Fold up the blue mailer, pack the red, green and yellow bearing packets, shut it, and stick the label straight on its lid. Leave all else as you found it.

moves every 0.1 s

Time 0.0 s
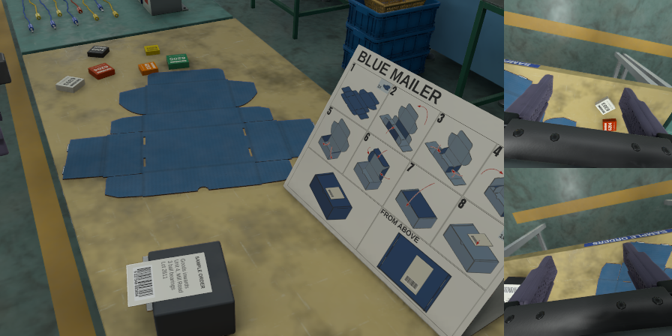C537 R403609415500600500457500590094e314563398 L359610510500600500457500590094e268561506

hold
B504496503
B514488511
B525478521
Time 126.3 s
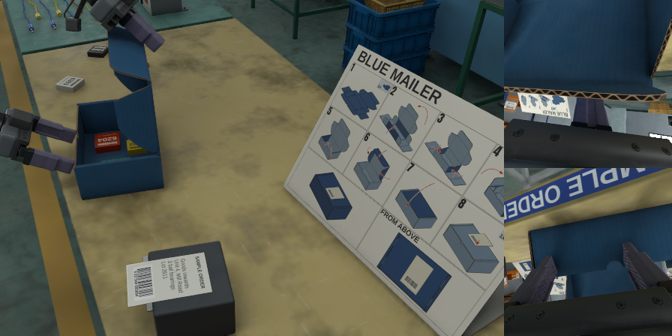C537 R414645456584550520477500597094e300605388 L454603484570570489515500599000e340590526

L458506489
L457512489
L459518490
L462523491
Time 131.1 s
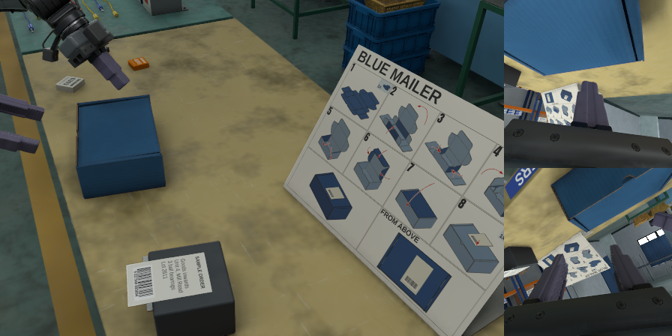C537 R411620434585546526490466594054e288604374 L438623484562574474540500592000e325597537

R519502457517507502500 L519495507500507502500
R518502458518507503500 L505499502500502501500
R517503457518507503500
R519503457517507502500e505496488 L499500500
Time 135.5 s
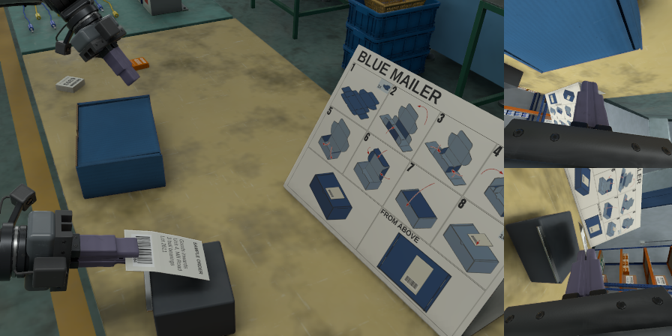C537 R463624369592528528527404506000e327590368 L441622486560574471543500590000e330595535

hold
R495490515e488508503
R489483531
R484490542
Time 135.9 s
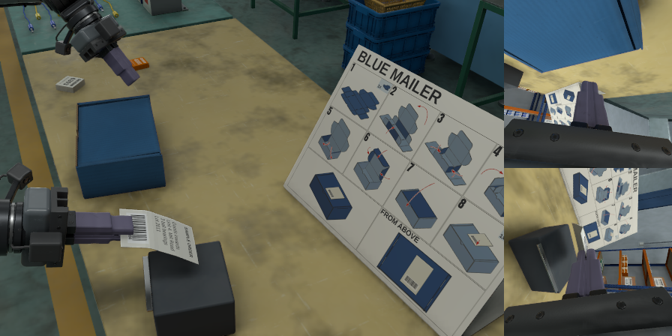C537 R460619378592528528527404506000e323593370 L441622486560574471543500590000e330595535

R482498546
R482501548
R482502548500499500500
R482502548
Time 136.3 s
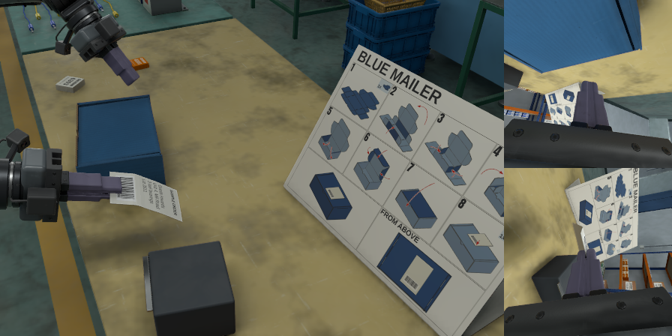C537 R452620400592528528527404506000e313600381 L441622486560574471543500590000e330595535

R482502548
R482502548
R482502548500499499500e483506521
R482502548e484504521
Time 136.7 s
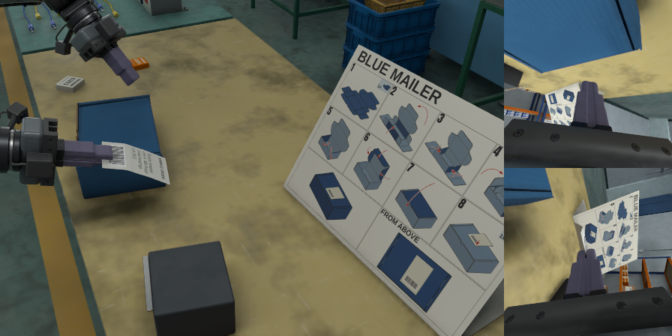C537 R443621421592527529526404507000e305604392 L441622486560574471543500590000e330595535

R482502547e484503524
R482502548e485503525
R482502548
R482502548500499500500
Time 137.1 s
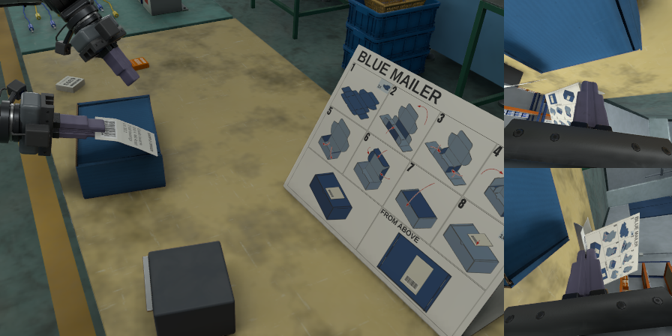C537 R435621443592527530526404507000e298605403 L441622486560574471543500590000e330595535

R482502548
R482502548e490497522
R483502544e496498511
R489501526e500500502
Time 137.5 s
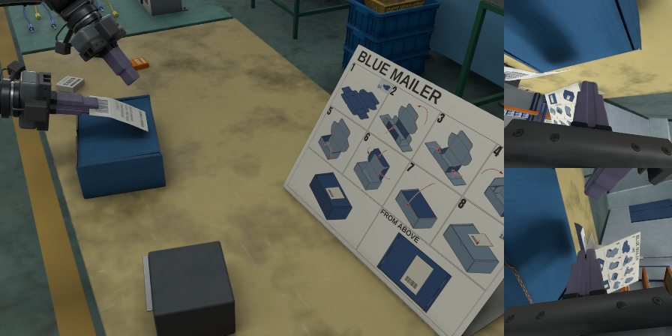C537 R428622463591527530526404507000e294604412 L441622486560574471543500590000e330595535

R497499508
hold
hold
R500514499499500505500 L504506487
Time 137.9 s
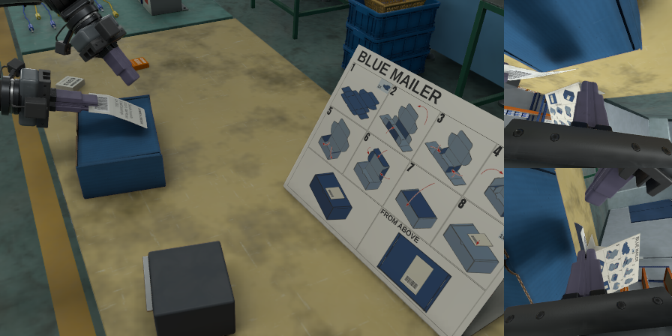C537 R428623463591528530527404507000e294605412 L442623485560574471543500590000e330595535

R499526499498500508500 L508512474
R497524498499499505500 L509513469
R495519498 L508515470
R493519498 L507518472
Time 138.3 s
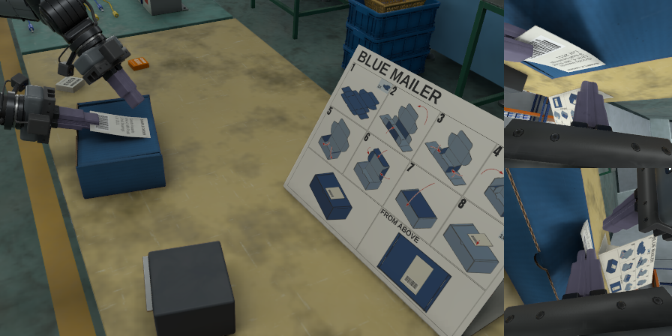C537 R426633463589534530533406508000e294605412 L445630472560575471543500590000e334593530

R494517499 L505518476
R497510499 L503510486
L501503496
hold
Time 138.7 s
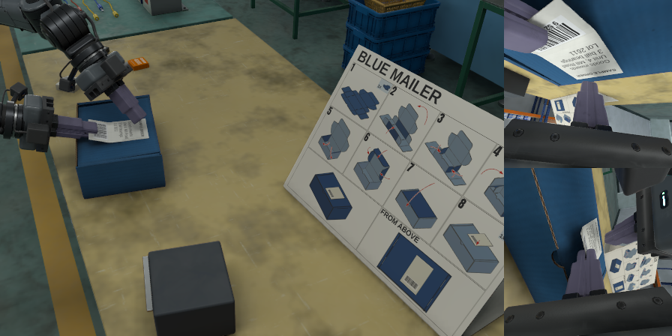C537 R425637462589534530533406508000e293605411 L446633467560574471543500590000e336592527

hold
L500500500
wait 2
R499499500
hold
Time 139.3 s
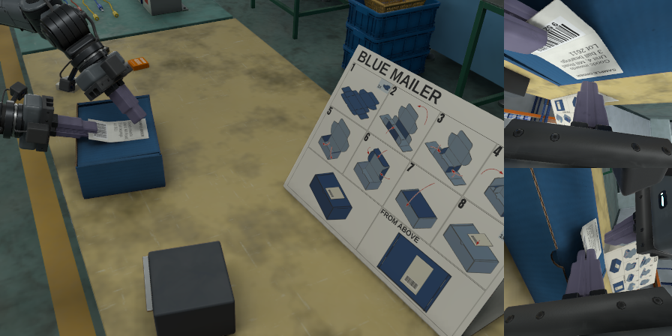C537 R425637462589534530533406508000e293605411 L447633467560574471543500590000e336592527

hold
L500507500
R500500500500500500510 L500514500
R500500500500500500509 L499515500
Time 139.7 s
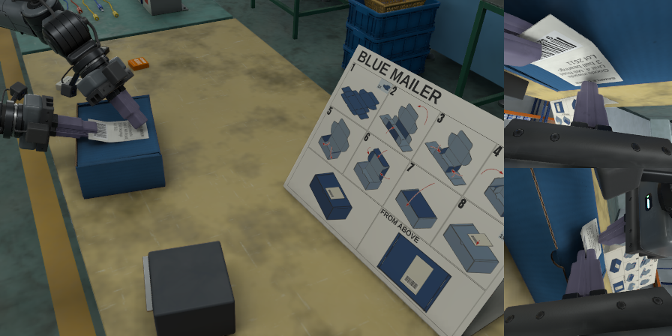C537 R425637462589534530533406508000e293605411 L447637467560574471543500590000e336593527

L499512500
R501500500 L499510500
R501500500
R500498500
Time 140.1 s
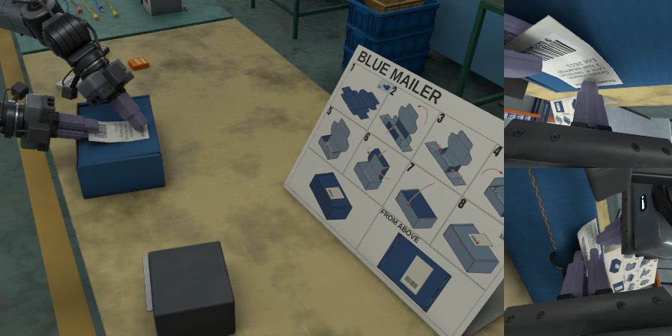C537 R425636463589534530533406508009e294605411 L447637467561574471543500590000e335593527

hold
R499498499
R496498498
R482496495
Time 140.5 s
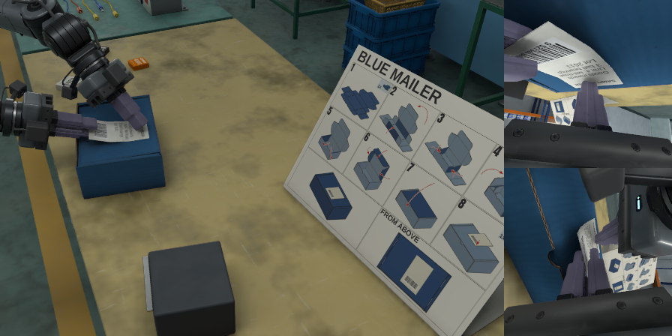C537 R424635462589534530533406508009e293605411 L447637467561574471543500590000e335593527

R469494490500500500540e470504488 L498508500
R471490479500500501540e471504481 L497502499
R482483469500500500540 L494495498
R487481465500500500540 L480494495
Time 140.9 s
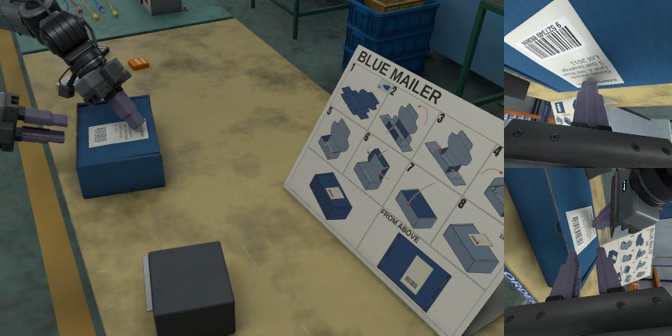C537 R413630452589535530534406508033e281606404 L445636466561574471543500590000e335593527

R487482466500500500531 L469499492
R485482466 L476509494
R486483468 L492513498
R494488480 L501509500
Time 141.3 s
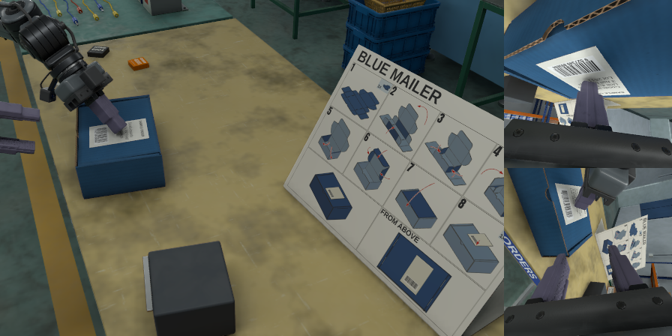C537 R407622438589535530534406508057e272606394 L437638464561574471543500590000e329596529

L500508500
L499502500
L495495499
L481494494
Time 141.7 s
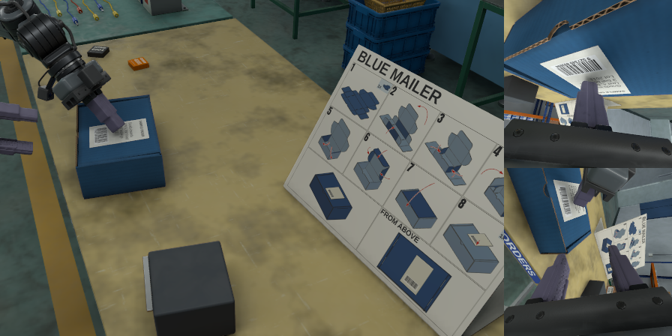C537 R407622437589535530534406508057e272606393 L435636464561574471543500590000e328597529

L469499492
L477508494
L493513498
L501509500
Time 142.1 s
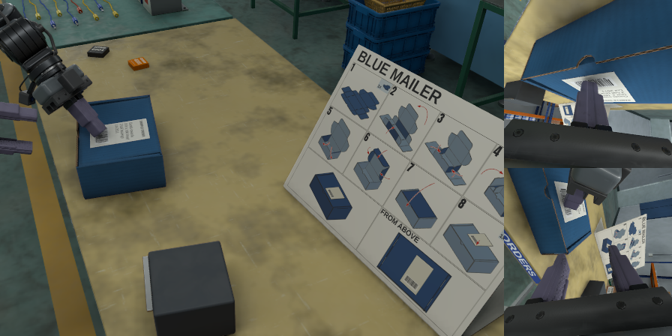C537 R407621437589534530534406508057e272606393 L427638461561574471543500590000e322599532

L500508500
L500500501
L500492501
L500491500
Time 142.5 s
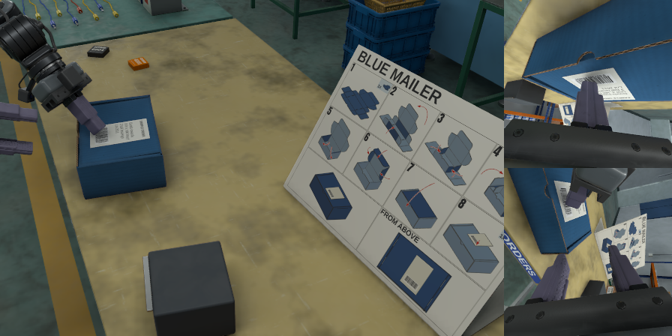C537 R407622437589535530534406508057e272606393 L427636462560574471543500590000e322599532

hold
hold
L500499500
L498497502500500500540e500499504
L489485513500500500540e490501511
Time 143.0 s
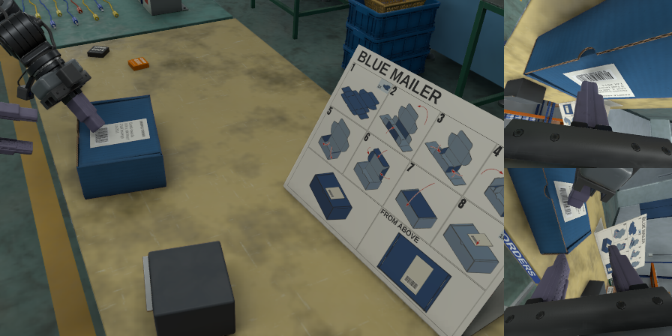C537 R407621437589534530534406508057e272606393 L427635462560574471543500590000e322599532

L478473526500501500540
L472468532500500500540
L472467531500500500540
L474467530500500500535
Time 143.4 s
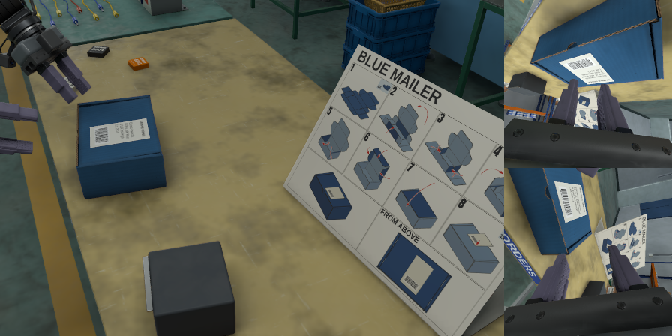C537 R407622437589535530534406508057e272606393 L416621474561574471544500590036e311602536

L476470529
L484482520
hold
hold
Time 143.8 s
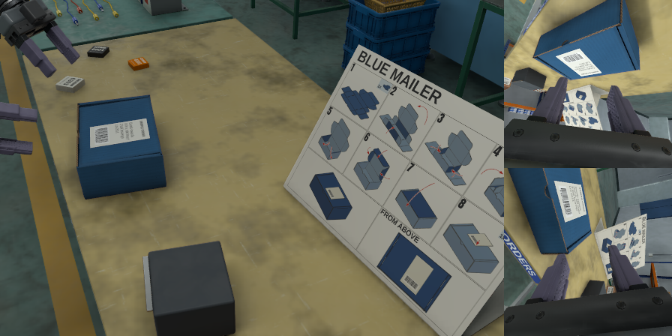C537 R407622437589535530534406508057e272606393 L409613483561574471543500590057e305605528

hold
hold
hold
hold
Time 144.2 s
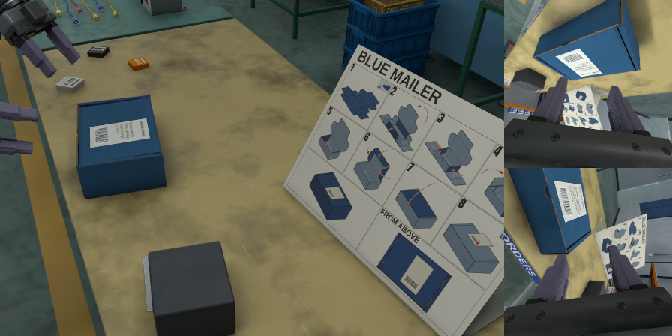C537 R407622437589535530534406508057e272606393 L409613483561574471543500590057e306605528

hold
hold
hold
hold
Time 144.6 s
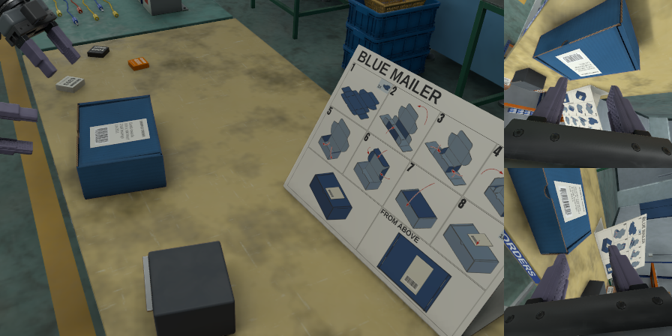C537 R407622437589535530534406508057e272606393 L409613483561574471543500590057e306605528

done
